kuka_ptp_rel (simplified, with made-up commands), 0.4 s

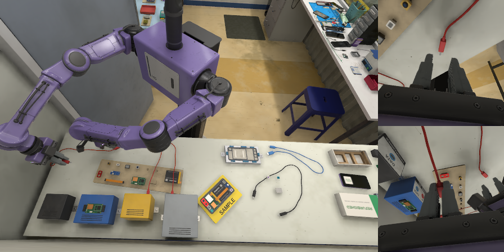R joints 101 3 46 33 1 -99 -75, 642 -89 171, -17 25 -95, -84 -55 0, 11. L joints 89 -3 71 65 79 101 17, 444 -67 71, -29 8 -95, -28 -96 0, 31. Torso joints 787. Base. Camera 522 463 931, -41 -31 -86, -66 75 4

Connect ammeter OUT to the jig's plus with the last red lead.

R: PTP_REL {A1 -0.13, A2 -0.11, A3 0.03, A4 -0.29, A5 0.05, A6 -0.14, A7 0.00}
R: GRIP(0.0)
L: PTP_REL {A1 -2.82, A2 -1.07, A3 -1.06, A4 -2.46, A5 -0.66, A6 -2.02, A7 -0.20}
